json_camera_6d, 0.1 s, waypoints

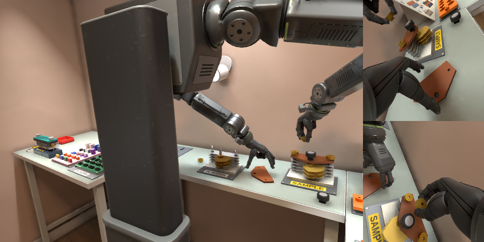R 459 63 814, 8 98 21, 0 -21 98, 19, tips 13 23 104, 20 55 105, 6 55 105, -9 36 47, -18 35 43. L 319 183 893, 8 98 20, -99 6 12, 81, tips 12 10 103, 20 -88 105, 5 -89 106, -8 -34 55, -18 -33 50. Base. Camera 425, -8 -98 -20
{"right": {"position": [0.459, 0.063, 0.814], "rotation": [-0.997, 0.075, 0.012, -0.003, -0.206, 0.979], "gripper": 0.019, "thumb": [0.013, 0.023, 0.104], "index": [0.020, 0.055, 0.105], "middle": [0.006, 0.055, 0.105], "ring": [-0.009, 0.036, 0.047], "little": [-0.018, 0.035, 0.043]}, "left": {"position": [0.319, 0.183, 0.893], "rotation": [-0.110, 0.208, -0.972, -0.991, 0.057, 0.124], "gripper": 0.081, "thumb": [0.012, 0.010, 0.103], "index": [0.020, -0.088, 0.105], "middle": [0.005, -0.089, 0.106], "ring": [-0.008, -0.034, 0.055], "little": [-0.018, -0.033, 0.050]}, "base": [0.000, 0.000, 0.000]}

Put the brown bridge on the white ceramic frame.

{"right": {"position": [0.460, 0.063, 0.814], "rotation": [-0.997, 0.077, 0.014, -0.002, -0.201, 0.980], "gripper": 0.005, "thumb": [0.014, 0.036, 0.101], "index": [0.019, 0.048, 0.103], "middle": [0.005, 0.049, 0.103], "ring": [-0.008, 0.035, 0.048], "little": [-0.018, 0.035, 0.042]}, "left": {"position": [0.320, 0.190, 0.895], "rotation": [-0.107, 0.210, -0.972, -0.991, 0.058, 0.122], "gripper": 0.081, "thumb": [0.012, 0.009, 0.104], "index": [0.020, -0.090, 0.104], "middle": [0.005, -0.088, 0.106], "ring": [-0.008, -0.034, 0.054], "little": [-0.018, -0.032, 0.050]}, "base": [0.000, 0.001, 0.000]}
